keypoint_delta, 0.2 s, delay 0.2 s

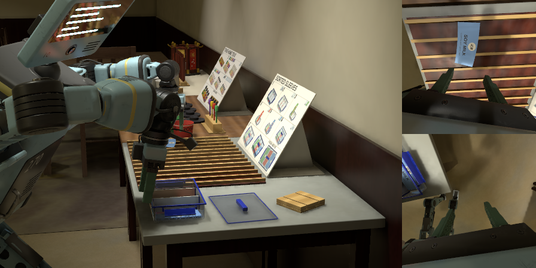R -130 489 1383, -18 98 -5, 19 -1 -98, 68. L -113 537 2206, 2 100 1, 100 -2 -10, 68. Base. Camera 625, 0 25 97, 100 0 0

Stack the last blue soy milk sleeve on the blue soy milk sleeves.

R500500500 L490522591496501512496498480 B500500500
